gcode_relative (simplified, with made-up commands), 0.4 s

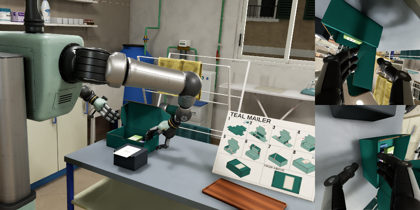R 604 -185 68, 2 65 -76, 1 76 65, 44, tips 0 -31 144, 23 31 146, 0 31 146, -23 31 147. L 676 100 128, 19 -82 -54, 91 35 -22, 45, tips 0 33 145, 23 -30 147, 0 -30 147, -23 -33 147. Base. Camera -708 -869 639, 86 44 -25, 47 -88 5

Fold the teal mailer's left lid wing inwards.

T1 G91 G1 X0.0 Y0.0 Z0.0 A0.0 B0.0 C0.0 S29.1
T2 G91 G1 X-31.8 Y9.4 Z-11.1 A10.7 B25.8 C20.0 S44.5
T2 M100 (ring) 0.0 -2.9 0.1
